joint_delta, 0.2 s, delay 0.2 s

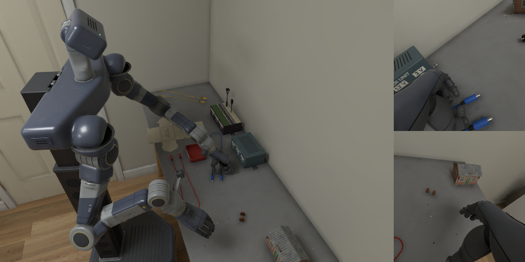R joints -66 -26 80 127 27 -84 32, 379 -284 124, 4 28 -96, 90 -42 -9, 96, tips 15 -12 123, 21 106 124, 4 106 125, -13 107 122, -28 104 102. L joints 36 40 -88 84 21 -52 56, 520 27 7, -3 -25 -97, -100 9 1, 9, tips 17 -30 106, 18 -65 108, 6 -43 74, -10 -40 66, -21 -39 60. Torso joints 636. Base. Camera 355 -824 1020, 4 76 -65, 100 -7 -1

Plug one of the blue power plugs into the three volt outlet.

R500500501500501500500500t500500500i500500500r500500500 L496496492483492519507501t500500501i499500500m501500499r500500500l500499500 B500500500
